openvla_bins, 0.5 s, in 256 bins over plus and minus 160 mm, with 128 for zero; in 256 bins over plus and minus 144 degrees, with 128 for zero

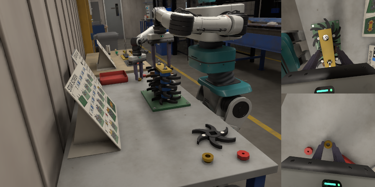R -10 -113 1602, 8 93 35, -75 29 -59, 34. L 112 -153 1180, 8 93 35, -98 14 -16, 70. Base. Camera 1272, -8 -93 -35

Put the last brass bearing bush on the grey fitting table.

128 128 128 128 128 128 107 128 134 130 128 128 128 59 128 128 128
